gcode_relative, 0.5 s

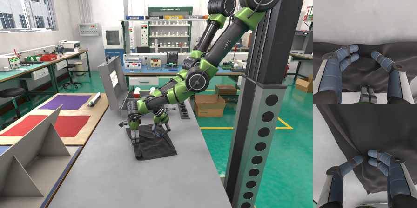R 432 17 16, 0 0 -100, 100 3 0, 10, tips 0 -12 140, 12 15 143, -12 15 143. L 586 67 17, 0 0 -100, 23 -97 0, 28, tips 0 23 144, 12 -23 146, -12 -21 145. Base. Camera 449 1000 634, 1 -92 -39, -100 -1 -1

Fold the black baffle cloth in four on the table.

T1 G91 G1 X5.9 Y-0.2 Z-0.1 A0.0 B0.0 C0.5 S26.4
T1 M100 (thumb) 0.0 2.9 -0.1
T1 M100 (index) 0.0 -2.8 0.4
T1 M100 (middle) 0.0 -3.0 0.2
T2 G91 G1 X0.0 Y0.0 Z0.0 A0.0 B-0.1 C-0.5 S9.0
T2 M100 (thumb) 0.0 -18.9 -5.7
T2 M100 (index) 0.0 15.2 -4.1
T2 M100 (middle) 0.0 16.8 -4.2
